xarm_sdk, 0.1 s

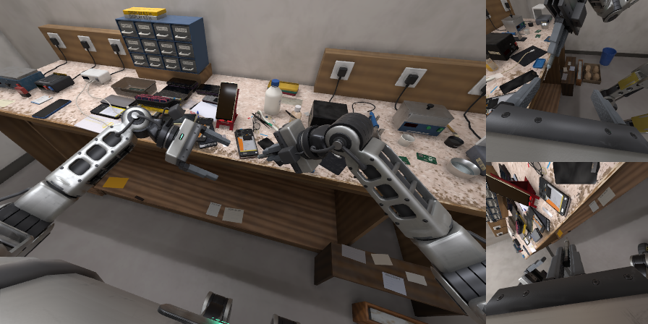R 463 43 154, 30 63 -71, -33 -64 -70, 12. L 415 168 152, 10 -89 -45, -98 -1 -21, 98. Camera 116 21 507, 64 18 -75, 27 -96 0
right.set_servo_cartesian([463.4, 42.7, 153.5, -135.6, 0.7, -26.4])
right.set_gripper_position(89)
left.set_servo_cartesian([414.7, 168.3, 151.8, -154.7, -60.5, -111.9])
left.set_gripper_position(757)

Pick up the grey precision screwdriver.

right.set_servo_cartesian([485.7, 29.4, 158.8, -141.2, 4.9, -40.3])
right.set_gripper_position(0)
left.set_servo_cartesian([413.9, 171.6, 152.7, -155.0, -60.6, -111.8])
